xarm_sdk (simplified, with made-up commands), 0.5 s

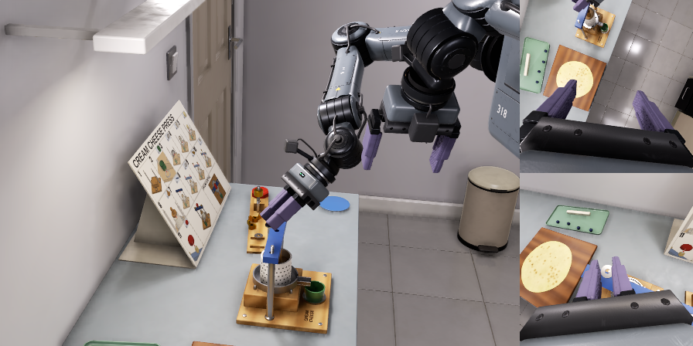R 516 -135 234, 74 20 -65, 25 -97 -1, 21. L 379 173 504, 1 -35 -94, -99 9 -4, 94. Base. Camera 729 1018 907, -14 -89 -44, -99 15 3
right.set_servo_cartesian([515.5, -135.1, 234.1, -179.5, -49.8, 14.4])
right.set_gripper_position(193)
left.set_servo_cartesian([378.8, 172.6, 503.9, -177.3, -20.5, -96.3])
left.set_gripper_position(850)
base.move(0.0, 0.0, 0.0)

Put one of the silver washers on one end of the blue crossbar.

right.set_servo_cartesian([518.7, -93.9, 217.0, -179.7, -49.7, 17.5])
right.set_gripper_position(167)
left.set_servo_cartesian([378.6, 172.7, 503.8, -177.3, -20.5, -96.3])
base.move(0.1, 0.0, 0.0)
